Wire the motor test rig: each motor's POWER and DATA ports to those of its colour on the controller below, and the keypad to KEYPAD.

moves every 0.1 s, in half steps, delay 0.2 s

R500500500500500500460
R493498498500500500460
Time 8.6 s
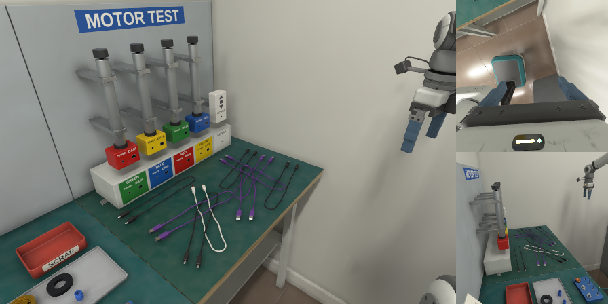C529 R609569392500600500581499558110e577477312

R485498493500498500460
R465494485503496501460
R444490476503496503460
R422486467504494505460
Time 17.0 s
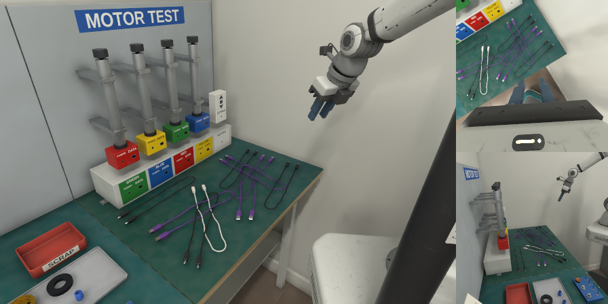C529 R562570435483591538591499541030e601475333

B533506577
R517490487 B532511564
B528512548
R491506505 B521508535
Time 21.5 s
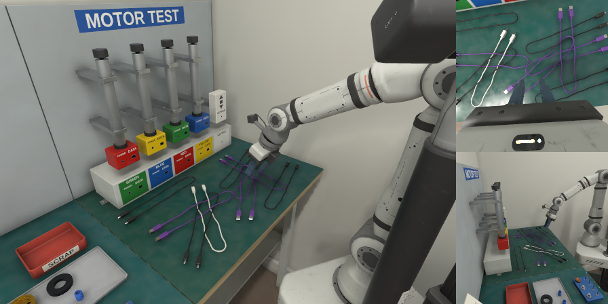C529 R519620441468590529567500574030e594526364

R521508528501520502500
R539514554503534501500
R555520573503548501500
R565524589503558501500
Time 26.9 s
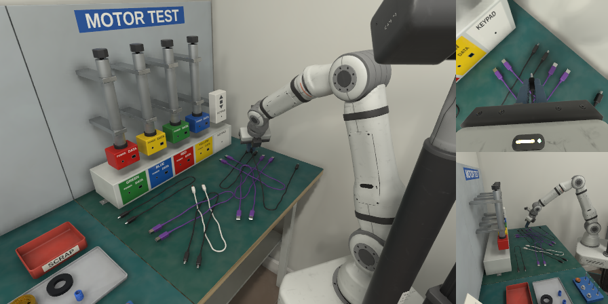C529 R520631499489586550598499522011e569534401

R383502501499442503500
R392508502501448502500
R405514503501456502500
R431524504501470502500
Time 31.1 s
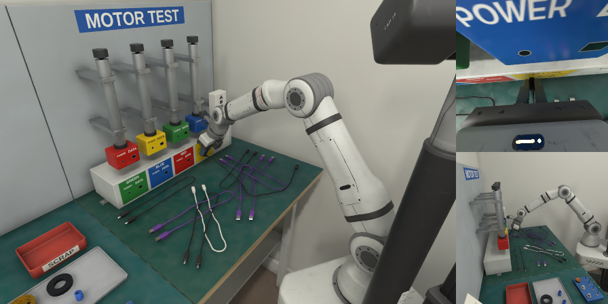C529 R473639504460586533563499578011e550550419

R500500500
hold
hold
R501496497
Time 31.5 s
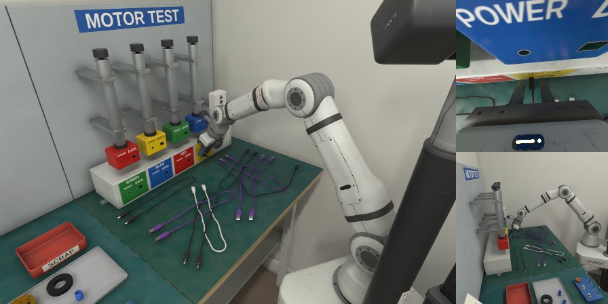C529 R474638504460586533563499578030e550549419

R506488493
R515478490
R530462489
R544452492
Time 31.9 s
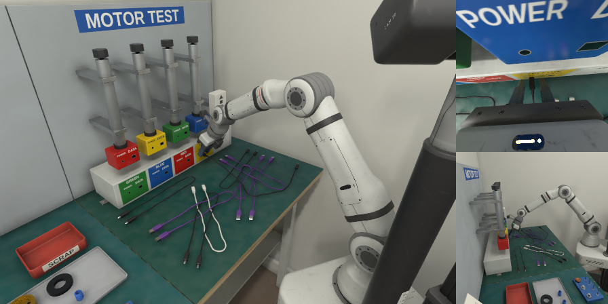C529 R474638504460586533563499578030e550549418

R560454501500502500500
R573474513499506498500
R580502526497510499500
R576528531497512499500
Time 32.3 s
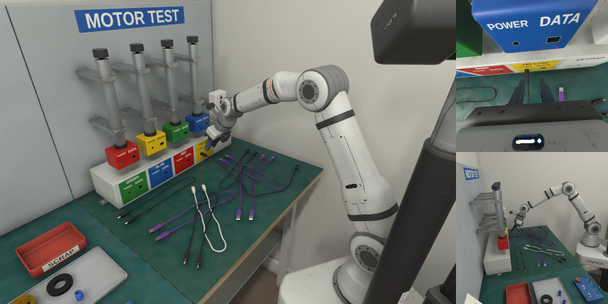C529 R483629502460585533563499577030e557543414

R561546533499512498500
R543550524499510498500
R525540514499506498500
R512522508
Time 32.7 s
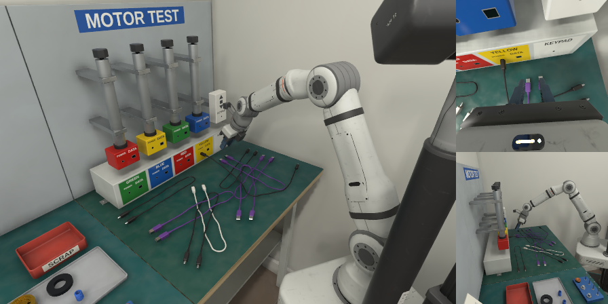C529 R497632507463586535569500573030e562542416

R503508503
hold
hold
hold
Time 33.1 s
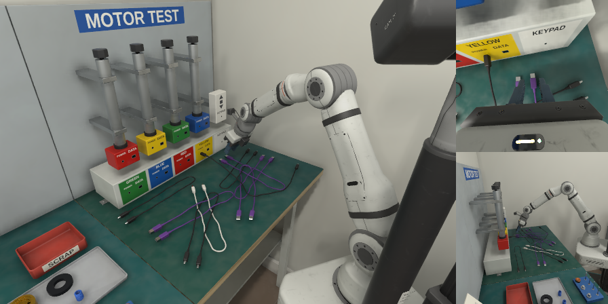C529 R501639510465587536571499570030e562544418

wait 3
R500508500
R500518500
R501530502497498499500
R501536504497496499500
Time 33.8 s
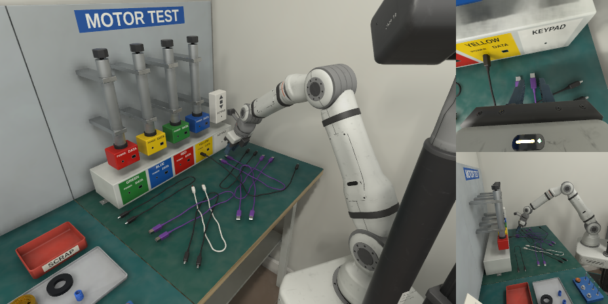C529 R501639510465587536571499570030e562544418

R501532504
R501524502500498500500
R500510500
R500504500
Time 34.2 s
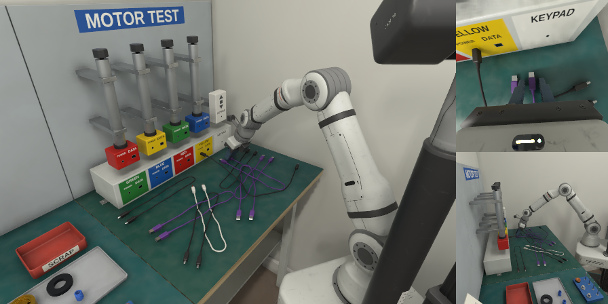C529 R501647511465587534570500572030e560547422

hold
R500500500500500500470
hold
hold
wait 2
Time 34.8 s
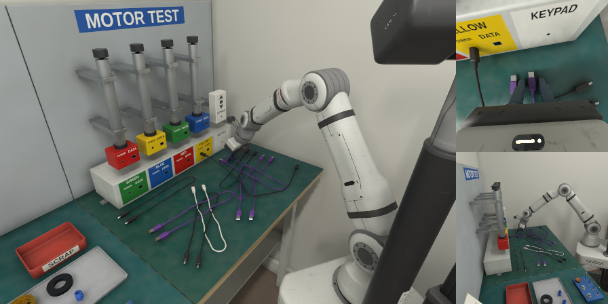C529 R501648511465587534569500572029e560547422

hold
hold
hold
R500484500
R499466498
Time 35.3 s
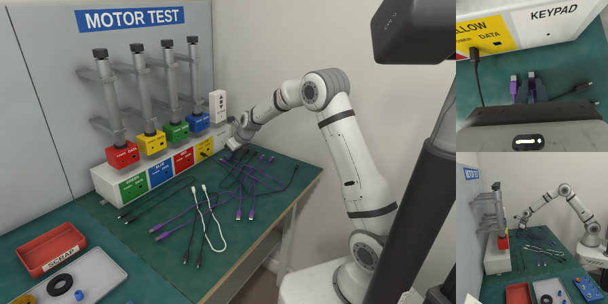C529 R501648511465587534569500572014e560547422

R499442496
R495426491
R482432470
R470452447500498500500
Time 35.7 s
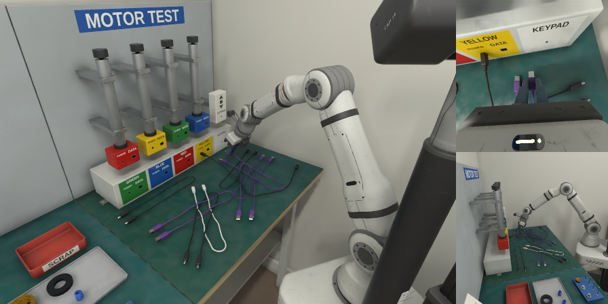C529 R501641511465587534569500572014e561545420

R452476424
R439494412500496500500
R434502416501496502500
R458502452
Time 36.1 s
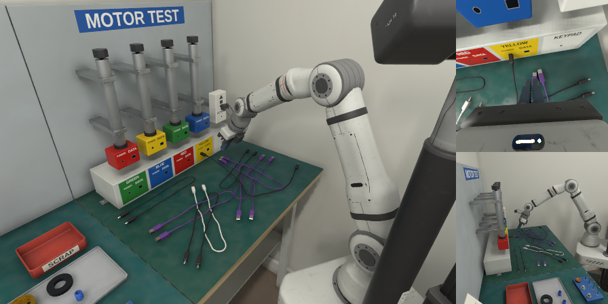C529 R495631501465587534569500572004e562540411

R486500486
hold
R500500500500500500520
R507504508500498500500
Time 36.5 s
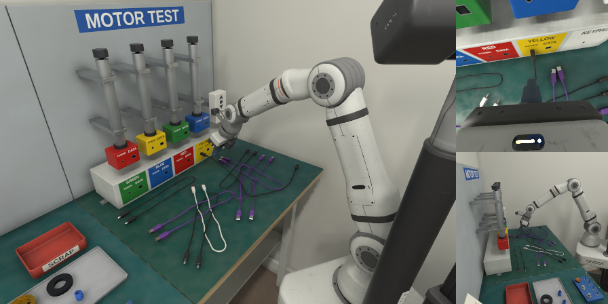C529 R486631490463587534568500574000e560538405

R516506520500494500500
R531512542499488498500
R543520559499482498500
R548526565497480499500
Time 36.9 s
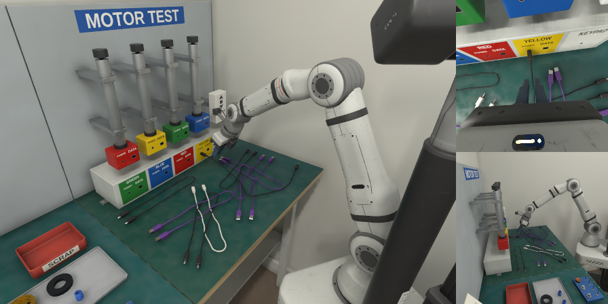C529 R489632493463587533566500576017e560538407

R545526558498482501500
R532522539500488500500
R517518522502494499500
R505510509
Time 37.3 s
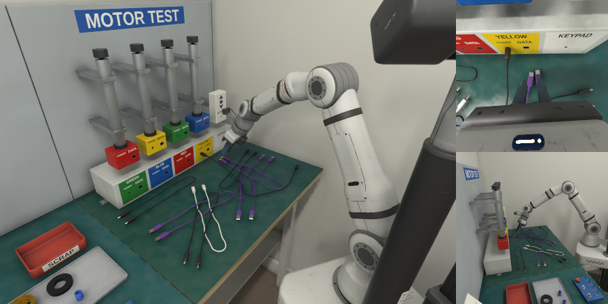C529 R498637505459587527555500584020e562543417

R503502503500498500500
hold
hold
hold
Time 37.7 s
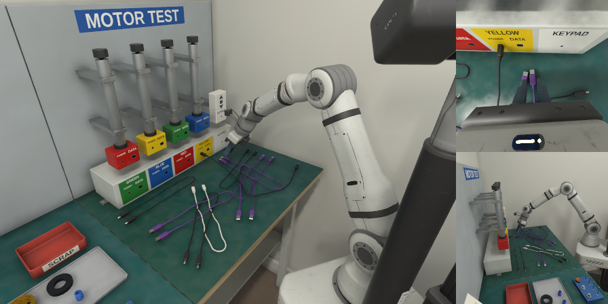C529 R499639507459587526553500585020e562544419

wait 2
R505510496499502498500
R512522493
R514534493
R513538495
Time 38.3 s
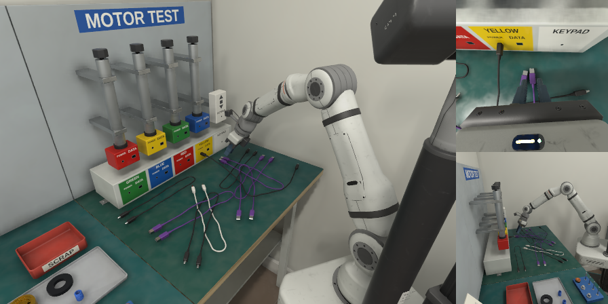C529 R500640507460588526553500584020e562544419

R506532498
R502520499
R496508501
R493506503
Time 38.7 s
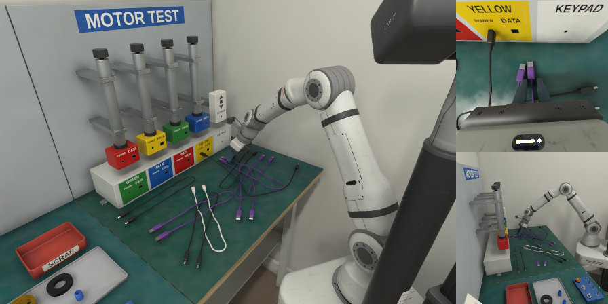C529 R502647506460588526554500584020e562546421

R483506511
R474506516
R474506516
R483502511
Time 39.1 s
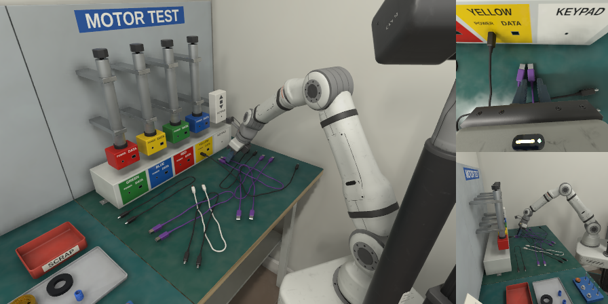C529 R500647507459588526553500585020e562546422

hold
hold
R500498500
R500498500500502500480
